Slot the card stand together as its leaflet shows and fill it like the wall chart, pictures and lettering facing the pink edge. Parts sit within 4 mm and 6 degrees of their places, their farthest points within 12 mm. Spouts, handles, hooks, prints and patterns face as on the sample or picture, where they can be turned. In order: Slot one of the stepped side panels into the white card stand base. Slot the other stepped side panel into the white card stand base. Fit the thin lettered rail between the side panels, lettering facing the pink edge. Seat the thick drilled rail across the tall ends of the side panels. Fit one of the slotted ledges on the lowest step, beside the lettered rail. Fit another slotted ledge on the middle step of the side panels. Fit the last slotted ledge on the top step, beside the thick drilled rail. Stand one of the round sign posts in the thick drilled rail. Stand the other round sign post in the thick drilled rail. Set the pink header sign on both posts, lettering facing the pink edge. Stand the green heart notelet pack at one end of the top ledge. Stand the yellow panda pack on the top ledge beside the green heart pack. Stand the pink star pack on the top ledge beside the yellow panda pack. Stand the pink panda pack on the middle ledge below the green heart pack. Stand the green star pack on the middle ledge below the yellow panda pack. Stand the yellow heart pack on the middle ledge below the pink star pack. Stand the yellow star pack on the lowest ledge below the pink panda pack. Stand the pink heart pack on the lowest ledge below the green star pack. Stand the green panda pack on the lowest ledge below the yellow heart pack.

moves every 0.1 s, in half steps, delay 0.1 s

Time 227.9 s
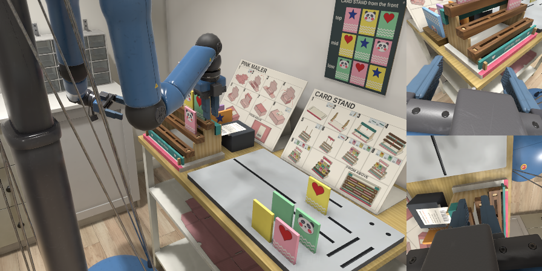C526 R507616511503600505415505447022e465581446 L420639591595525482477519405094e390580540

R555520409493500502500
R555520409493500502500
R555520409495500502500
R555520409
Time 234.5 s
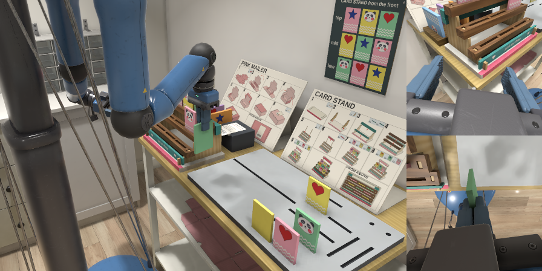C526 R499620502501600500568500427007e458581435 L420640591595525482477519405094e390580540

R464492544503464499500
R464490544503464499500
R464490544503464499500
R466490545502464501500
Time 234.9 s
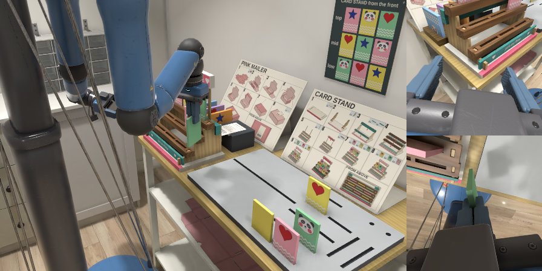C526 R491618512502600502586500449007e461582439 L420640591595525482477519405094e390580540

R466492545500464500500
R466492547500464500500
R468492548500464500500
R469490548502464501500
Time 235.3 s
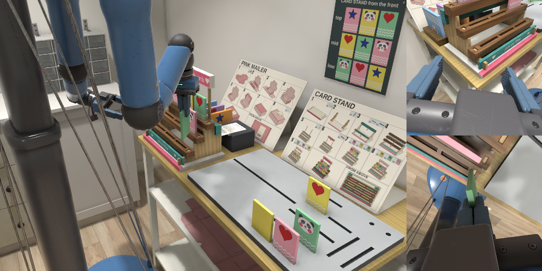C526 R483617523501600503597500475007e463581446 L420640591595525482477519405094e390580540

R471490549502464501500
R473492550500464500500
R475492550500464500500
R477492551500464500500
